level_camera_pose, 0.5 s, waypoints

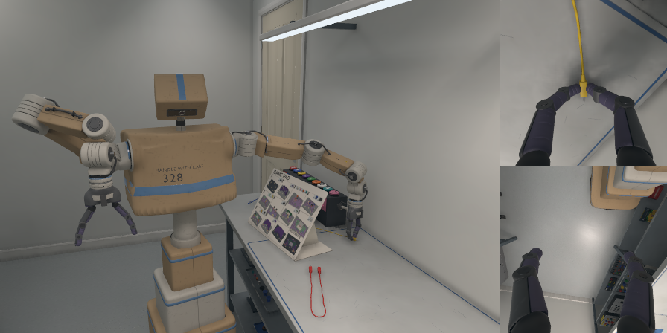R -407 429 880, 0 100 0, 89 0 46, 126, tips 0 -74 146, 0 74 147. L 456 684 1381, 0 100 0, 72 0 69, 6, tips 0 11 145, 0 -11 146. Base. Camera 699, 0 25 97, 100 0 0
R398607470500600500589500546126t500500500i500500500 L614671595500600500572500569006t500500500i500500500 B500500500

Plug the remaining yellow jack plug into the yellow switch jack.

L613667597501600499573500569000t500464474i500549456
